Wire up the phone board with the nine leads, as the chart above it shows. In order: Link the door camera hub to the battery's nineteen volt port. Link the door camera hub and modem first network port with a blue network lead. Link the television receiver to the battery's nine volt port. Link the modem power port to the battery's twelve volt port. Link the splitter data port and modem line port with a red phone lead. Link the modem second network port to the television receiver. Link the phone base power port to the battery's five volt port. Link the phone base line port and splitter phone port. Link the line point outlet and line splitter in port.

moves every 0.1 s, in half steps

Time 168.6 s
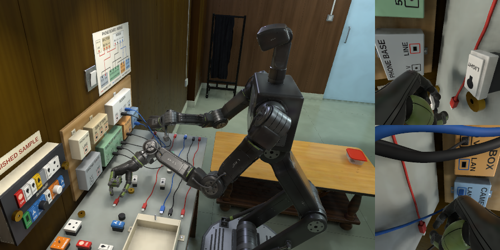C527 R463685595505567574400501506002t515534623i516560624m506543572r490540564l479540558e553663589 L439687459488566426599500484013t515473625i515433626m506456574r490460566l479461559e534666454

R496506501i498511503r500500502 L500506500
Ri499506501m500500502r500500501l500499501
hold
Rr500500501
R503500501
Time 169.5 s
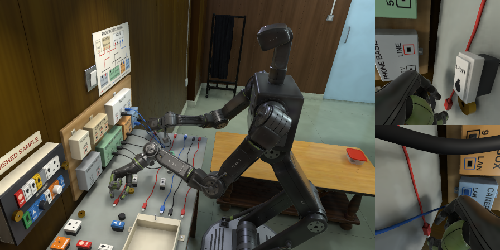C527 R462689596505567574400500506014t515527624i515568626m506544574r490540566l479539559e553663589 L440691460488566426599500484013t515473625i515433626m506456574r490460566l479461559e535667455

R501518502 L503518501
R503514501i500498500 L502514499
R502508499
L502500499
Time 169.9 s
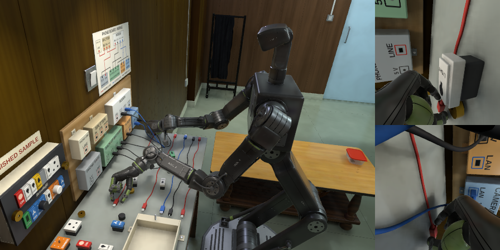C527 R462692596505567574400500506013t515527624i515567626m506544574r490540566l479539559e554664589 L440694460488566426599500484013t515473625i515433626m506456574r490460566l479461559e536667455

R502498499i500499500
Rt500504500i501494500 Lt500494500i500506500
hold
Rt500504500i501494500 Lt499494500i500506500
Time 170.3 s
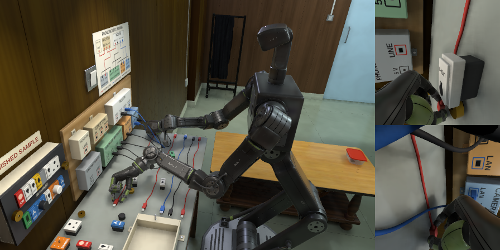C527 R462692596505567574400500506007t515530624i516562626m506544574r490540566l479539559e554664589 L440694460488566426599500484006t516468625i516438626m506456574r490460566l479461559e536667455

Rt500504500i500494500 Lt500494500i501507500
Ri500494500 Lt500494500i501507500
Rt500504500i501493500 Lt500497499i500504499
Rt500504499i501494498 Lt501492497i501509497m500500499r500500499l500500499
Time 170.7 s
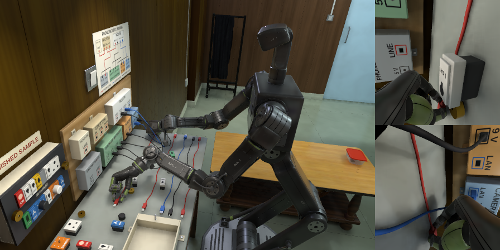C527 R462692596505567574400500506004t515532625i516558627m506544574r490540566l479539559e554664589 L440694460488566426599500484003t515466625i516441626m506456574r490460566l479461559e536667455

Rt501511497i502487495m500500497r500500498l500501498 Lt501486494i502514494m500500497r500500497l500500497
Rt502517495i503482493r500500497l501500497 Lt502484494i503515494
Rt502518495m500500497l501501497 Lm500500497r500500497
R502496499m500500497r500500497l501501497 Lt501485495i502514495m500500497r500500497l501499498
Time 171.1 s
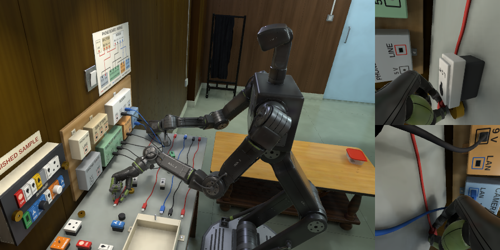C527 R462692596505567574400500506002t515533625i516556626m506544571r490540563l479540556e554664589 L440694460488566426599500484001t515465624i516441626m506456571r491460562l479460556e536667455

R502490499m500500497r500500497 L503490501m500500497l501499498
R502482499m500500497l500500498 L503482503m500500497r500500497l500499498
R501470497m500500497r500500497l500500498 L501470504
R501464496 L502464506m500500497r499500497l500500498
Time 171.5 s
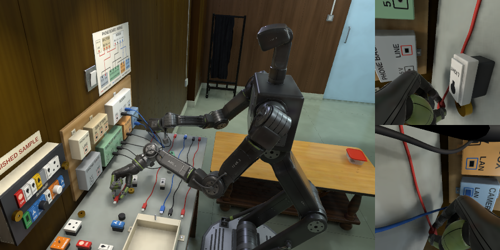C527 R462688596505567574400500506002t515533625i516556626m506544567r490540560l479540554e554664589 L440690460488566426599500484001t515465624i516441626m506456567r491460559l479459554e535667455

R501474497m500500497r500501497l500501498 L503474503
L503488501m500500497r500499498l500499498
Rm500500497l500501498
R502498499m500501498r499501499 Lm500499498l500499498
Lm500499498r499499499
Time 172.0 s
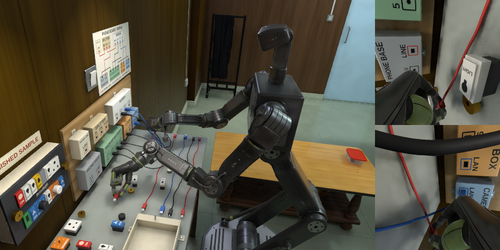C527 R462686595505567574400500506002t515533625i516556626m507544564r490541557l478541552e553663589 L440688460488566426599500484001t515465624i516441626m506456564r490459557l478458552e535666455

hold
Rm500500499r500501499
R503492501 L504492501t502486495r500498499
R504482501 L504480501
R507464502 L507460502
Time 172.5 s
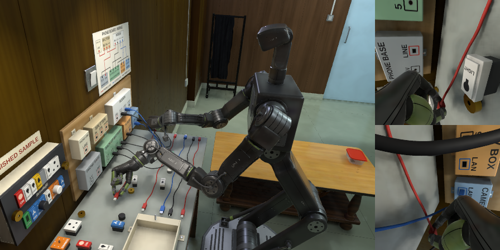C527 R463685595505567574400500506003t515533625i516556626m507545563r490542556l478541551e553663589 L440686461488566426599500484002t515465624i516441626m506455563r490457556l478458550e534666455

R511446503 L511438503500502500500
R517436501500496500500 L520426504500506500500
R523432494500492500500 L530422503498510501500
R529436486500484500500 L542432501500516500500
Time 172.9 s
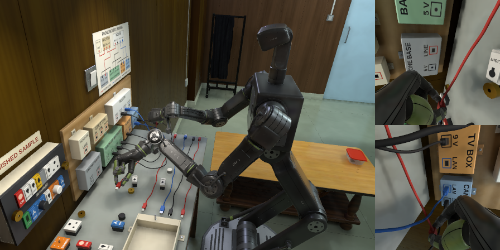C527 R466672595502568574400500503003t515533625i516556626m507545563r490542556l478541551e552662592 L443672461484566427598500479002t515465624i516441626m506455563r490457555l478458550e534666453

R534450476500476500500 L552448499500524500500
R540462468500472500500e522504528 L562460496499532498500
R542468463500468500500 L566470495499536498500
R542470461498466501500 L568474494500536500500
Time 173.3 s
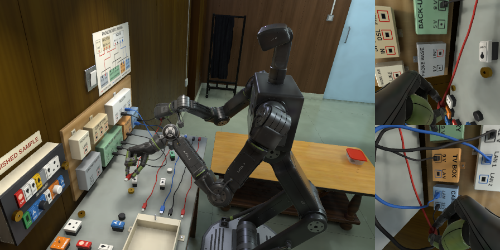C527 R473663588487567573402500483003t515533625i516556626m507545563r490542556l478541551e557663597 L455663461469566432591500458002t515465624i516441626m506455563r490457555l478458550e541669444

R541472459498464501500 L568476494500536500500e545504432
R535468455500464500500 L561474499500536500500
R527464449500466500500 L549472509499538498500
R514458441500466500500 L534468518499538498500
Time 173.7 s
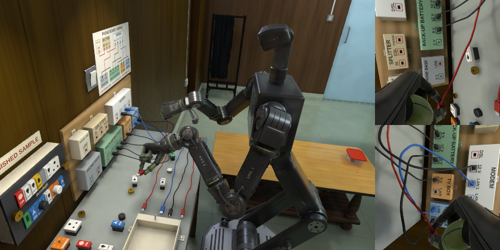C527 R479657578468567566410499457003t515533625i516556626m507545563r490542556l478541551e560663601 L467658462451566443576500435002t515465624i516441626m506455563r490457555l478458550e550668431

R498452431500466500500 L516466530500536500500
R487444422498466501500 L504464539502536499500
R482442420498466501500 L496462544502536499500
R479440418500464500500 L492460547500538500500
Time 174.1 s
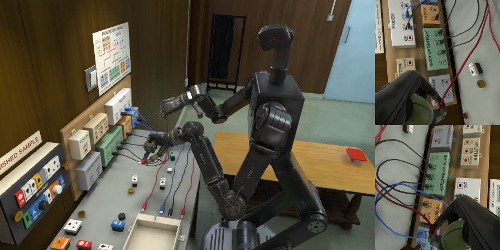C527 R476646561452568556423499436003t515533625i516556626m507545563r490542556l478541551e552659596 L468650470438567459555500417002t515465624i516441626m506455563r490457555l478458550e546665427

R479440416500464500500e441454480 L492462547500538500500
R477440419498464501500e441440492 L490462546500536500500
R475446424498466501500e446432503 L485462545500536500500
R466458435498466501500e458442501 L475466544502538499500
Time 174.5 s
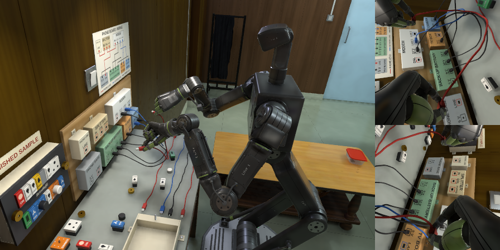C527 R470634543439567542443499418003t514533625i516556626m507545563r490542556l478541551e539647593 L465642480429567477530500405002t515465624i516441626m506455563r490457555l478458550e538659427

R452476451498464501500e472454509 L459472541502538499500
R439496470498464501500e481460519 L439480537500538500500
R427512489498464501500 L420484533500538500500
R420522499498466501500 L413488529503534501500
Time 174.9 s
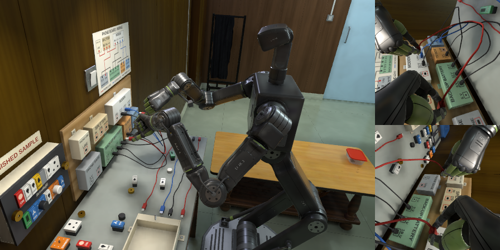C527 R457632534431568525466499406003t514533625i516556626m507545563r490542556l478541551e534638596 L451638489426567498502500400002t515465624i516441626m506455563r490457555l478458550e527652430

R420526506498470501500 L414490526503530501500e450464540
R429522507498478501500 L423494521501524502500
R442516509498486501500 L440496516501516502500
R460510507499492503500 L460498511500508500500
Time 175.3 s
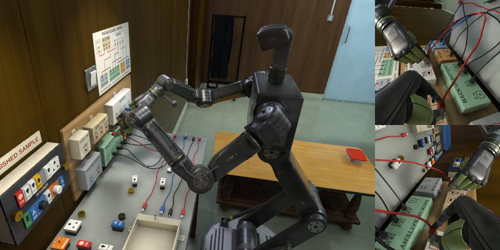C527 R441637535428568512483499402003t514533625i516556626m507545563r490542556l478541551e531635594 L434638494427567512484501401002t515465624i516441626m506455563r490457555l478458550e518645437

R477504506499496503500 L477498508500504500500
R489502504 L491496503
L498496501
hold
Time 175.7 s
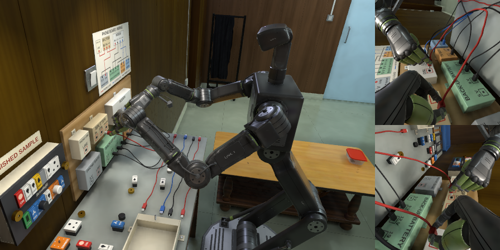C527 R437638535427568510484498401003t514533625i516556626m507545563r490542556l478541551e531634592 L431638495427567514483501402002t515465624i516441626m506455563r490457555l478458550e516642439

hold
hold
hold
hold
R503498503 L503498503
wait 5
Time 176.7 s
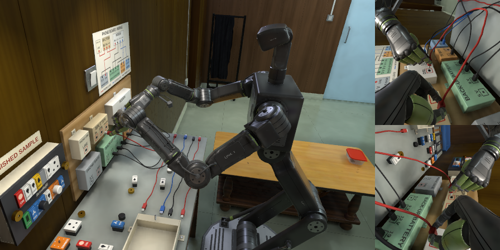C527 R437638535427567510484498401003t514533625i516556626m507545563r490542556l478541551e531634593 L431638495427567514483501402002t515465624i516441626m506455563r490457555l478458550e516643439

R499498503 L498496501
R492498503499502498500 L492496501
R488498502 L488496502502502499500
R486498503499502498500 L488496502
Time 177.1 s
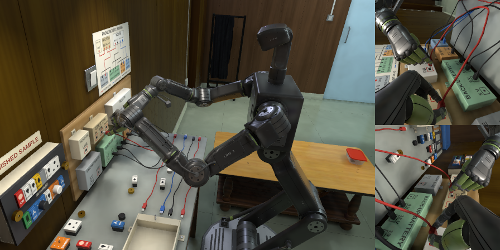C527 R435639536428568511483498401003t514533625i516556626m507545563r490542556l478541551e530633591 L428638495428567515482502402002t515465624i516441626m506455563r490457555l478458550e515641440

R489496504 L491496503502500499500
R493496504 L495496504
R495498504 L497496503
R496498501 L496496501
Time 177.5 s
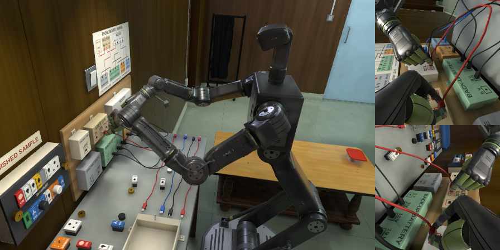C527 R433638536428569511483498401003t515533625i516556626m507545563r490542556l478541551e529632590 L427637496428568515482503402002t516465624i516441626m506455563r490457555l478458550e514640441

L496498501
hold
hold
hold
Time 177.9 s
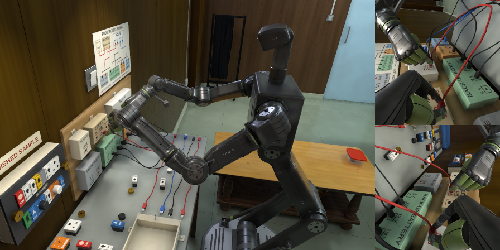C527 R433638536428569511483498401003t515533625i516556626m507545563r490542556l478541551e529631590 L426637496428568515482503402002t516465624i516441626m506455563r490457555l478458550e514640442

R499498504t503525490i505475489m500500501r500501500 Lt501478492i504523490m500500501r500500501l500500501
R499500504499500503500t505536483i508465481 L501500502501500502500t503468485i507533482
R497500505i508465480 L499500503t503467484i506533481
R496500506i508464480m500500499 L499500503499500503500i505534481
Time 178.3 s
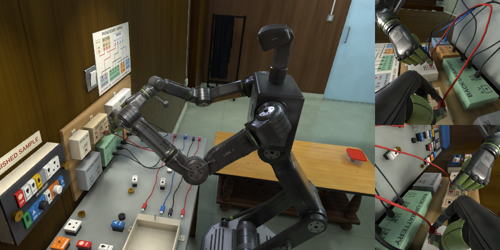C527 R433639536428568511483497401002t515534625i516556626m507545564r490543556l478541551e529632590 L426638496427567515482503402001t516464624i517442625m506455563r490457557l478458551e514640442

R492498507 L494498502t504467484m500500499r500500499
R490500508 L490500501501502502500i506533482
R486502509501498502500 L486500503
R486502509 L486502503500502500500
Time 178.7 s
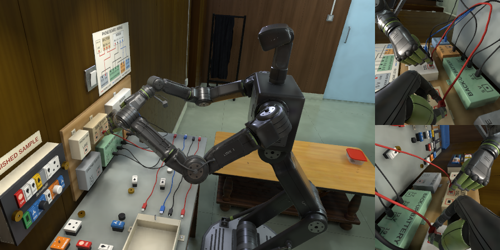C527 R432639536427568510484497401002t516534625i516556626m507545563r490543556l478541551e528631589 L425638496427566516481503402001t516464624i516442625m507455563r490457556l478458551e513640442

R485504511500498500500 L484502503498502501500
R481506513500498500500 L482504502498504501500
R477506514501498502500 L480504503
R475506515501498502500 L478506503501502502500
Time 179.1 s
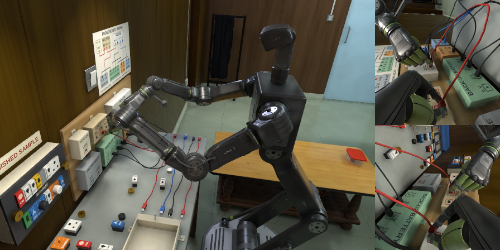C527 R431638536427568508487497401001t517534624i516556626m507545563r490543556l478541551e528630589 L424637496427566518478502402001t517464624i517442625m507455563r490457556l478458551e512638443

R478508516 L478506503
L482506502
hold
hold
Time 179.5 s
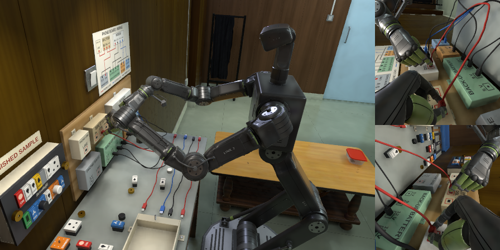C527 R430638537427568507488497401001t516534624i516556626m507545563r490543556l478541551e528630588 L424638496427566519477503403001t517464624i517442625m507455563r490457556l478458551e512638444

R492504507 L492502503
R499500503t502527489i505472487 L501500502t501475490i505526488
R501500502t501510497i502490497 L501498502t500491497i501509497
Rt501499500i500501500 Lt500501500i500499500
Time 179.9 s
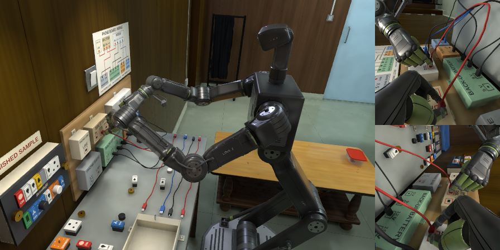C527 R430638536427568508487497401003t516533625i517557627m507545563r490543556l478541551e528630589 L424638496427566518478503403002t517465624i516442625m507455563r490457556l478458551e512638443

Rt500497500i499503500 L499498503500500500500t500503500i500497500
Rt500496500i499505500 Lt500504500i500495500
Rt499487499i498515498m500499505r500499502l500500503 Lt499512500i500488500m500501505r500502504l501502503
R505496503t499490500i499514498m500499504r500498506l500499503 Li500490500m500501504r500501504l500501503
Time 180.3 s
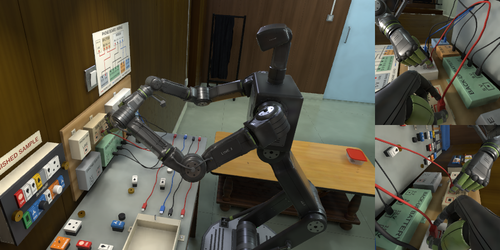C527 R430639537427568508487497401011t516528625i515563626m507544564r490543557l478541552e528630589 L423638496427566518478503403010t517470624i516435626m507455564r490458557l478459552e512638443

R507494502500500500500t499495500i499508499m500499508r500499504l501498506 Lt498507500i499494500m500501507r500502507l501502505
Ri500501500m500500506 L506496500m500501507l500501503
Rm500500506r500500502l500500503 Lm500500506r500500503l500500502
Rm500500502l500500502 Lt500499500m500500502r500500502l500500502
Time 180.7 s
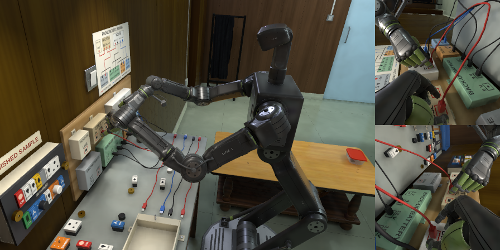C527 R430639537427568508487498401020t515523625i515571625m507543573r490541562l479540557e528630589 L424638496427566518478503403020t515477624i515429626m507456573r490459563l478460557e512638443

Rm499500502r500500502l500500502 Lm500500502r500500502
Rr500500502 L503498501
Rr500500502 Lr500500502l501500501
Ll501500501
Rr500499501
R506496500r500499501 L506494500
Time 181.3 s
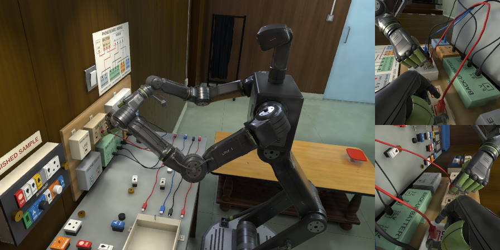C527 R430639537427568508487498401020t515523625i515571625m506543574r490541565l479540559e528630589 L424638496427566518478503403019t515477624i515429626m507457574r490459566l479461559e512639443

R510492499 L511490501
R518486498r500500501 L518484498
R529480499500502500500 L528478497500498500500
R543478496500506500500 L539472496500494500500
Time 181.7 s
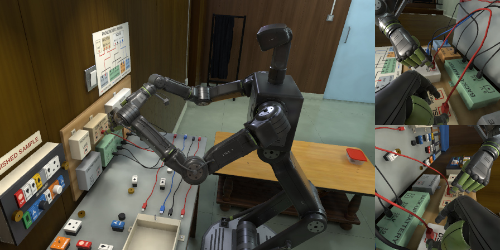C527 R435636536427568509486498401020t515523625i515571625m506543574r490540566l479540559e529631591 L428634495427566517479503402019t515477624i515429626m507457574r490459566l479461559e513639441

R556482492500510500500 L546470498500488500500
R568492488500518500500 L548472499500480500500
R575504486502526499500 L547476497499472498500
R578514489502532499500 L545482496499468498500
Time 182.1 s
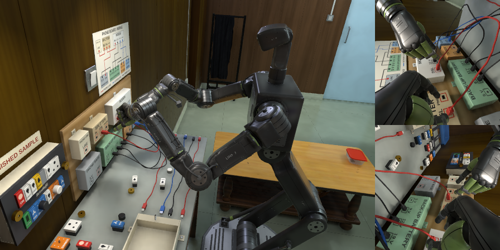C527 R449635534429568520471498404020t515523625i515571625m506543574r490540566l479540559e533636595 L438629494426567505496503400019t515477624i515429626m507457574r490459566l479461559e517642437

R578522493500536500500t500501500 L543492496500464500500i500501500
R572528508500538500500t500506499i501495499r500500499 L543508490500462500500
R566534522499538498500t500501500i500501500r500499500 L545522483498462501500t500499500i500502500e527536497
R560540541499538498500t500505499i500495499r500500499 L546540474497462499500i500501500
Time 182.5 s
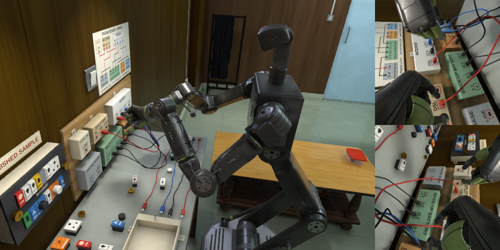C527 R463641536436568536449498414015t515526624i516569625m506543574r490540566l479540559e538645594 L445631490426566486520502402018t515476624i515430626m507457574r490459566l479461559e521648435

R556544553502538499500t500499500i500502500r500500501 L549552471499462498500i500502500
R554546560502538499500t500504499i500496499r500501500 L550558467500462500500i500501500
R552548563502536499500t500498501i500503501r500500501 L549560465500462500500i500502500
R551548565502536499500t500504500i500496500r500500499 L549562463499462498500i500500499
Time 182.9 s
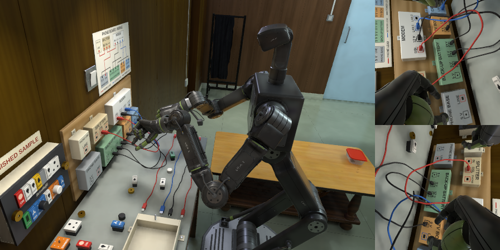C527 R476653550450568554425498434015t515527624i516570625m506543574r490540566l479540559e546653598 L457645481435567464550502413017t515476624i515432626m507457574r490459566l479461559e532658432

R551548565502538499500t499498501i499500501r500499500 L547562465497462499500t500499500
R551550563499538498500t500498500 L547562465498462501500
R551550563499538498500t500497500r500500501 L547562463500462500500i500499500
R551548563502538499500 L547562463499462498500t500494499i500505500m500500499r500500499e561536507
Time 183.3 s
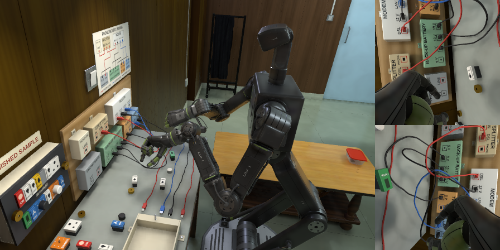C527 R486663563466568564411499454016t515526624i515569626m506543574r490540566l479540559e557660603 L467657473446567449570502428016t515475624i515431625m507457574r490459566l479461559e545666431

R551546563502536499500i500499500 L547560463497462499500t500499500i500501501m499500500r500501500e561532511
R549548564502536499500 L544560462498462501500t501492498i501506499m500500499r500500499e558528508
R549546564502538499500 L544560462500462500500t500502500i500499500m500500501r499500500
R545542559501538497500 L541556459499462498500r499500500
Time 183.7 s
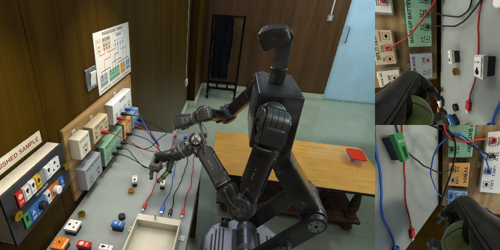C527 R499674578487568572401499483016t515525624i515569626m506543574r490540566l479540559e567664606 L478672464465567435589501454010t516471623i516434625m506457574r490460566l479461559e558672432

R539536554501536497500t500501500i500498499 L536550456497462499500t499503501
R531532549502534499500i500499500 L528546457498464501500t499502501
R527530542502532499500 L522542459500468500500r501500500
R518526530500526500500 L518536465499474498500t500501500
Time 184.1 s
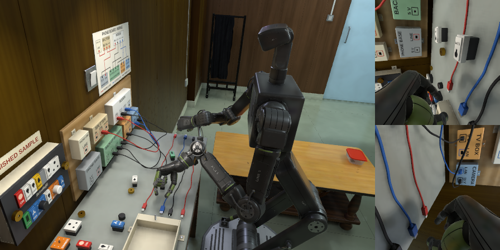C527 R506681588506567574400500508015t515526624i515568626m506543574r490540566l479540559e573666607 L485682454483567427597500477014t515474624i516433625m506457574r490460566l479461559e566675434

R513522521500518500500 L513530475500480500500
R508518510500510500500 L506522485500488500500
R504514505 L504516492
hold
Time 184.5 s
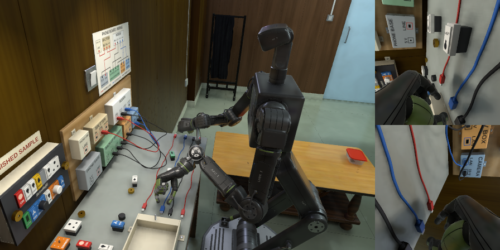C527 R507685591510568573401500514015t515526624i515568626m506543574r490540566l479540559e575668607 L486687451489567426599500484014t515474624i516433625m506457574r490460566l479461559e569676435

L502500499
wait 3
R502500499
R499500498 L500498500
hold
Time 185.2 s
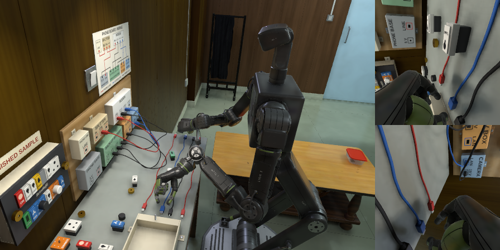C527 R507685590510568573401500514015t515526624i515568626m506543574r490540566l479540559e575668606 L486687451488566426599500484014t515474624i516433625m506457574r490460566l479461559e569676435

hold
hold
R503506495500502500500 L501508502t501498500i500501500
R503514489 L501516502t501493499i500505499m500500498r500500498l500500499
R503522489502502499500 L501522502500498500500t500498500i499501500m500500499r499500500l500500501
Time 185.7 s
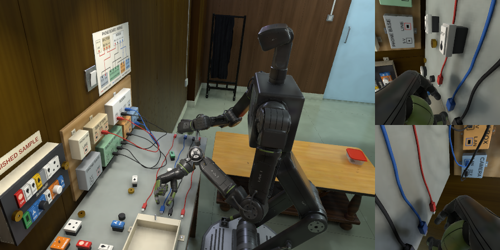C527 R507687589511568573401500515015t515526624i515568626m506543574r490540566l479540559e575668605 L486689451489566426599500484012t515472624i516434625m506457574r490460566l479461559e569676435

R502524493 L501522502t500494499i500505499m500500499r500500499l500500499
R501522497 L503520501t500499500i500500501m500500501r500500501l500500501
R502516499 L502514499t500502501i500499501
R502508499 L502508499
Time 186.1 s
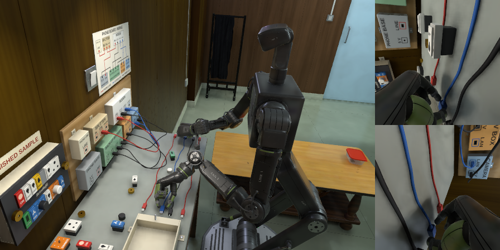C527 R507692588512567573401500516015t515526624i515568626m506543574r490540566l479540559e576670604 L486693452489566426599500485008t515469624i515435625m507457574r490460566l479461559e571676435

R502502499
hold
Rt500504500i500494500 Lt500494500i500506500
hold
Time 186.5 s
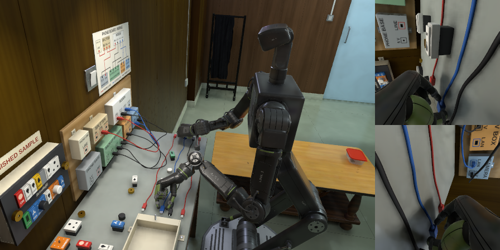C527 R507692588512567573401500516012t515528624i515566626m506543574r490540566l479540559e576670604 L486694451489566426599500485007t515469625i515437626m507457574r490460566l479461560e571676435

Rt500504500i500493499 Lt500494500i501507500
Rt500504500i501493499 Lt500498499i500503499
Ri501494500 Lt500493498i501508498m500500499r500500499l500500499
Rt500499500i500499500 Lt501488496i502512496m500500497r500500497l500500497
